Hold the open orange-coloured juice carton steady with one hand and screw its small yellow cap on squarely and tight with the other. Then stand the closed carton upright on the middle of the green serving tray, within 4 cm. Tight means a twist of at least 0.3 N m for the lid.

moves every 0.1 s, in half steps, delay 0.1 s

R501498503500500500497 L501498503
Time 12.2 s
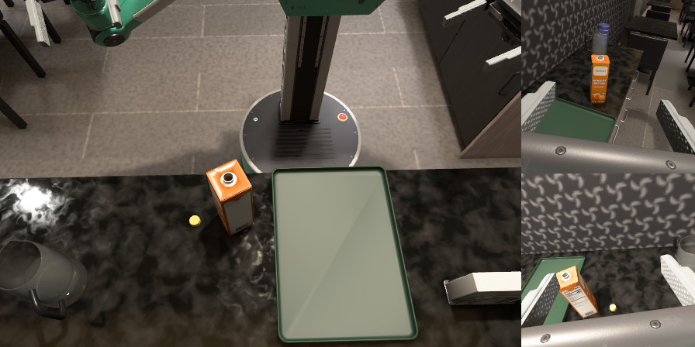C563 R422606371527536411404507474110e391670454 L581615374408522468469508595110e684665437

R505508498502500501500 L491506500501500498500
R511524488505498503494 L476518494503498495500
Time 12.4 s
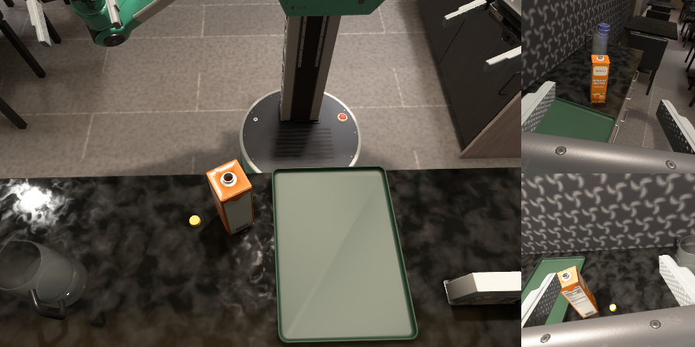C563 R422607370527536411404506474107e391670454 L581616374408523468469508595110e683665436

R520546477507496504500 L460530485504498493500
R526562469510494508496 L447538480506498489500
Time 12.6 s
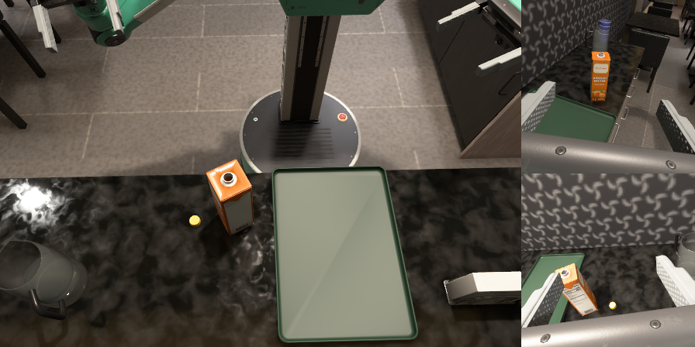C563 R424611368527539412404506473101e392671454 L577619372409525468468507595110e682665433

R526564469510494508500 L444540478506496489500
R522556473508496507495 L451536482506496489500
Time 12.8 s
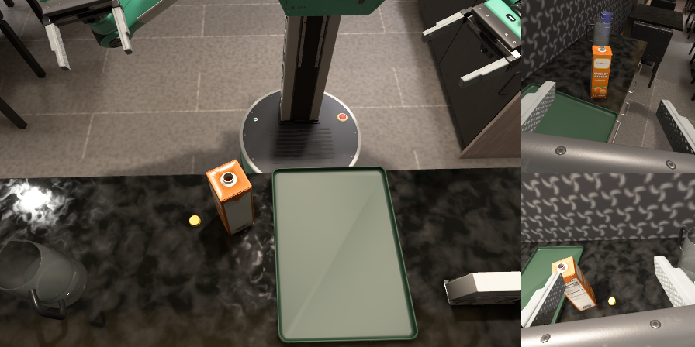C563 R427618364528543414405504471097e393673455 L570624370410530467468506594110e679665428

R521554478509496505500 L453536486505496491500
R523558478511494506496 L451538485505496491500
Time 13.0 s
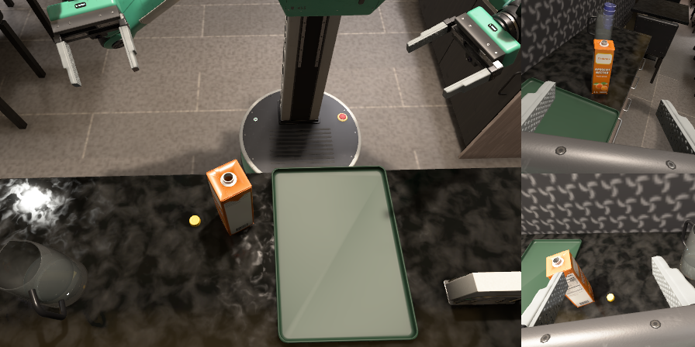C563 R429624361529547416405503469092e393674456 L565628368412533467467505594110e676666424

R521560478511494506500 L448540483505498491500
R519556478509496505495 L452538480505498491500
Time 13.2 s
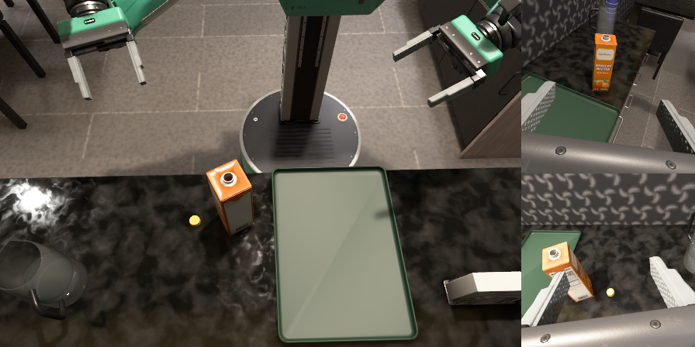C563 R431631358530551419406503467088e394675457 L559632366413537467466505594110e672667419

R518556480508496507500 L453536481505498491500
R520560479508494507496 L452536483505496491500
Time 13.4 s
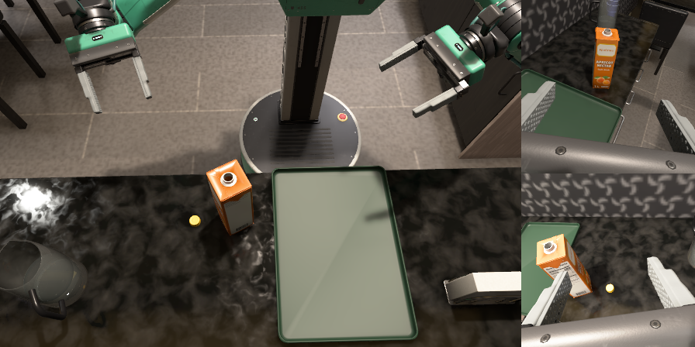C563 R433637356530554421406502466083e394676457 L554636364415540467466504594110e668668415

R520562479509494505500 L451536482505496491500
R517558482509496505495 L449538481505496491500
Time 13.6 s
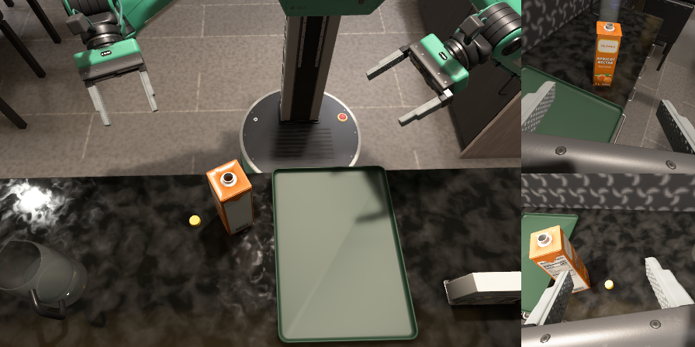C563 R435644353530557424407501464079e395677458 L549640362416544467464503593110e663669411

R516556484509496505500 L451538482505498491500
R519562483509494505496 L452538483504498493500
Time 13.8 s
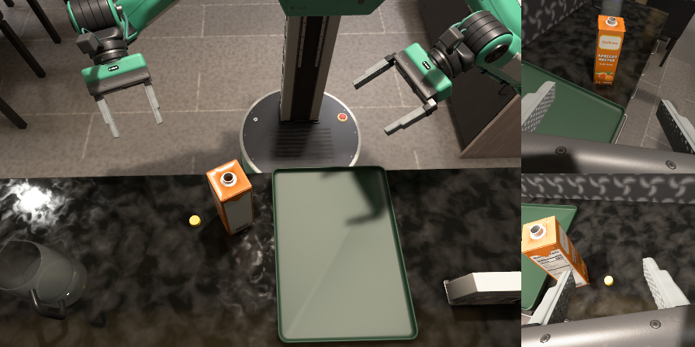C563 R436650351530560426407501462074e395677458 L543644360418547467464503593110e658670407

R519564483509494505500e512516495 L452536483504496493500
R516560484506494506496 L449540481505496491500
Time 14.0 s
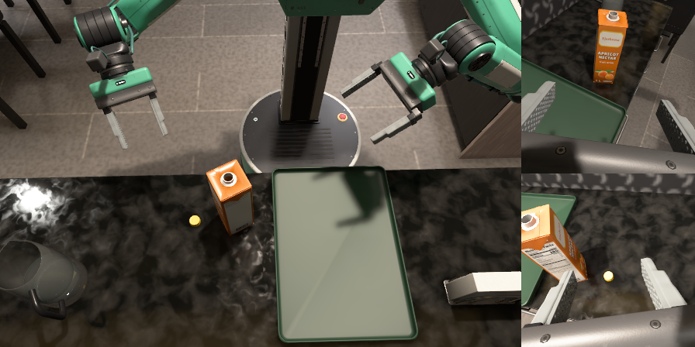C563 R438657349531563429408500460070e396678457 L538649358420549467463502593110e654672405

R515558485506494506500 L449540481505498491500
R514562487509496505497 L453538481504498493500
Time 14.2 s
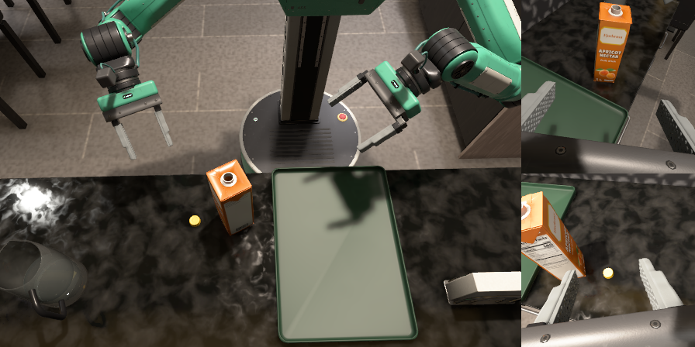C563 R440664347531565431409500458066e397680457 L532653355422553467462502593110e648672401

R514562487509496505500 L453536481504496493500
R515562485509494505500 L449540481504496493500
